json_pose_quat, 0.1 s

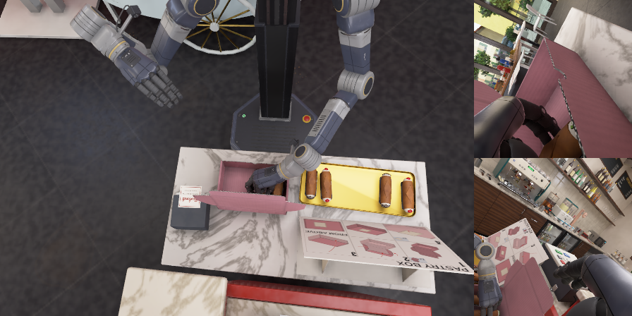R 360 -272 431, 24 35 -91, 52 74 42, 96, tips 15 -12 123, 21 106 124, 4 106 125, -13 107 122, -28 104 102. L 514 -20 26, 43 -16 -89, 0 99 -17, 40, tips 15 -19 125, 24 -74 126, 6 -73 126, -10 -42 56, -22 -42 51. Base. Camera 796 39 1195, -32 -12 -94, -10 99 -10
{"right": {"position": [0.360, -0.272, 0.431], "rotation": [0.063, 0.293, 0.931, 0.206], "gripper": 0.096, "thumb": [0.015, -0.012, 0.123], "index": [0.021, 0.106, 0.124], "middle": [0.004, 0.106, 0.125], "ring": [-0.013, 0.107, 0.122], "little": [-0.028, 0.104, 0.102]}, "left": {"position": [0.514, -0.020, 0.026], "rotation": [0.217, -0.019, 0.972, -0.084], "gripper": 0.040, "thumb": [0.015, -0.019, 0.125], "index": [0.024, -0.074, 0.126], "middle": [0.006, -0.073, 0.126], "ring": [-0.010, -0.042, 0.056], "little": [-0.022, -0.042, 0.051]}, "base": [0.000, 0.000, 0.000]}

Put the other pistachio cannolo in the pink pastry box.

{"right": {"position": [0.360, -0.271, 0.431], "rotation": [0.064, 0.293, 0.931, 0.206]}, "left": {"gripper": 0.041, "thumb": [0.015, -0.018, 0.125], "index": [0.024, -0.073, 0.126], "ring": [-0.011, -0.042, 0.057], "little": [-0.021, -0.041, 0.052]}}
